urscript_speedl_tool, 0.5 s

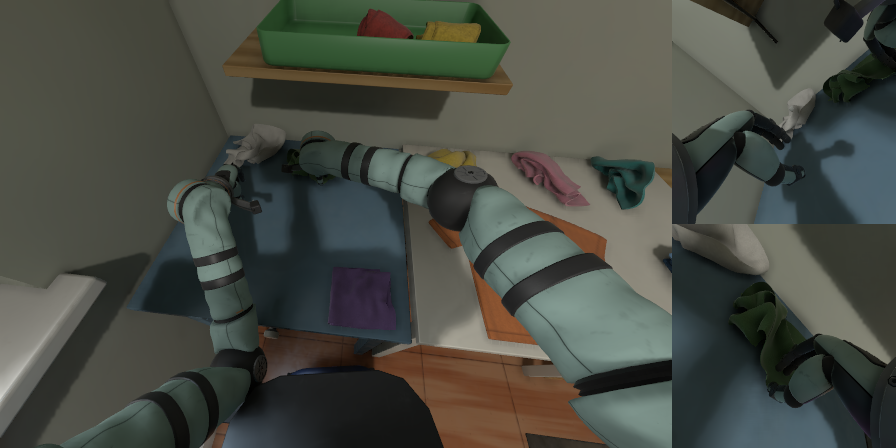R -36 487 484, 0 100 1, 11 -1 99, 18, tips 13 26 102, 18 54 104, 3 59 104. L -236 426 389, -6 93 37, 17 37 -91, 35, tips 13 -16 105, 18 -63 105, 3 -63 105. Base. Head -3 41. Camera 1238, 1 83 55, 100 -1 0

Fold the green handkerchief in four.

speedl(in_tool([0.001, -0.009, -0.001, 0.00, 0.00, 0.00]), a=5) # right
rq_move(234) # right
set_thumb([0.000, 0.005, 0.000]) # right
set_index([0.000, -0.007, -0.001]) # right
set_middle([0.000, -0.009, 0.000]) # right
speedl(in_tool([0.000, 0.000, 0.000, 0.00, 0.00, 0.00]), a=5) # left
rq_move(145) # left
set_thumb([0.000, 0.000, 0.000]) # left
set_index([0.000, 0.000, 0.000]) # left
set_middle([0.000, 0.000, 0.000]) # left
set_base([0.000, 0.000, 0.000])
set_head([0.00, 0.00])
